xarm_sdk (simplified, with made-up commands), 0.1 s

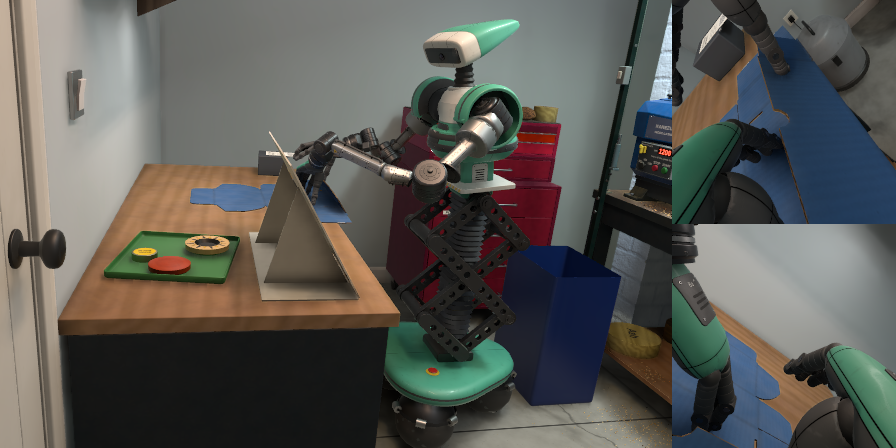R 522 -76 930, 57 -3 -82, 82 -4 57, 96, tips 15 -13 123, 21 104 125, 4 106 125, -13 107 122, -28 104 102. L 538 28 854, 15 -2 -99, -6 100 -3, 96, tips 15 12 123, 21 -106 124, 4 -109 125, -12 -107 122, -28 -104 102. Base. Camera 854 1798 1303, -22 -93 -28, -98 20 8
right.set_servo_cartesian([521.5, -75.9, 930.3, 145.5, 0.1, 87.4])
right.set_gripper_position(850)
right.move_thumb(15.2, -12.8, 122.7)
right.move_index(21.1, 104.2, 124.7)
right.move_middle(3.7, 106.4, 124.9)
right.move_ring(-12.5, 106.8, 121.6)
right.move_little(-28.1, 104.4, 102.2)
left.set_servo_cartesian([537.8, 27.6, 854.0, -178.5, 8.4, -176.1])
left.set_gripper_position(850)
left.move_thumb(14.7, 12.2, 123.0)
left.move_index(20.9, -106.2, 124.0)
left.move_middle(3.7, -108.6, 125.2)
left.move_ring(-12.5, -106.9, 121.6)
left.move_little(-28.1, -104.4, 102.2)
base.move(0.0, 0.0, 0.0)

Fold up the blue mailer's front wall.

right.set_servo_cartesian([541.1, -77.2, 911.3, 150.1, -0.1, 86.4])
right.set_gripper_position(781)
right.move_thumb(16.5, -4.1, 124.9)
right.move_index(21.2, 105.8, 124.5)
right.move_middle(3.7, 106.0, 125.0)
right.move_ring(-12.6, 106.7, 121.6)
right.move_little(-28.2, 104.3, 102.2)
left.set_servo_cartesian([536.5, 28.5, 842.8, -178.3, 7.6, -176.3])
left.set_gripper_position(795)
left.move_thumb(19.6, 5.5, 124.9)
left.move_index(21.1, -105.7, 124.2)
left.move_middle(6.5, -106.4, 126.1)
base.move(-0.1, 0.0, 0.0)
